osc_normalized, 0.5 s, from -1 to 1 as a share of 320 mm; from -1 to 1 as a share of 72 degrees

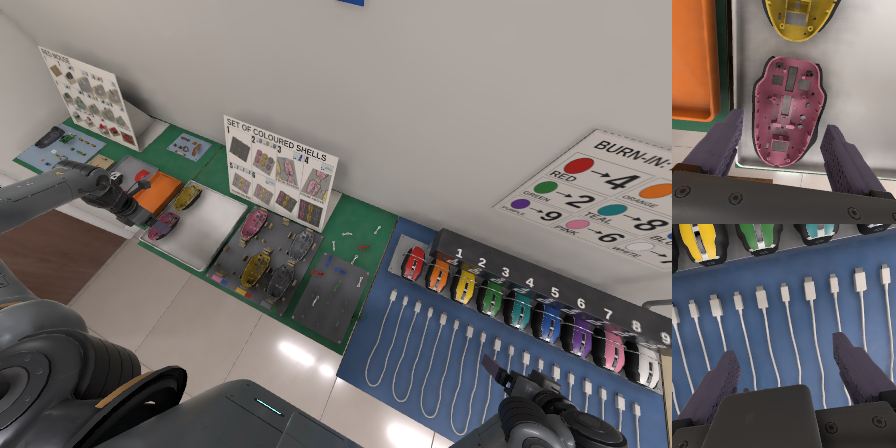R 296 -403 147, 34 0 -94, 0 -100 0, 94. L 241 755 52, 0 0 -100, -8 -100 0, 77. Base. Head 25 66. Camera 214 25 794, 37 17 -91, 42 -91 0

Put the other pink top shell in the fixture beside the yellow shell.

[0.000, 0.000, 0.000, 0.000, 0.000, 0.000, -1.00, -0.012, 0.000, -0.057, 0.000, 0.000, 0.010, -0.65, 0.000, 0.000, 0.000, 0.000, 0.000]
